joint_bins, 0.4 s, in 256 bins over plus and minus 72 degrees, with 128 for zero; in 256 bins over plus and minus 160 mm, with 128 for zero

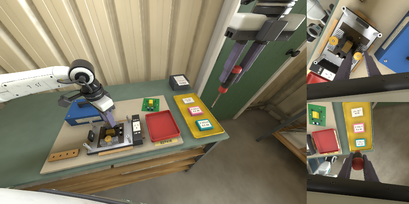R joints 118 35 -93 82 -69 107 -136, 485 -202 309, 0 0 -100, 8 -100 0, 29. L joints 87 60 -88 118 -91 90 -150, 397 256 85, 0 -1 -100, 47 88 -1, 37. Torso joints 375. Base. Head 8 45. Camera 151 11 497, 70 10 -71, 14 -99 0

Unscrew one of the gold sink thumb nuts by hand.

128 128 128 128 128 128 128 0 128 128 128 128 128 128 125 0 128 128 128 128 128 128
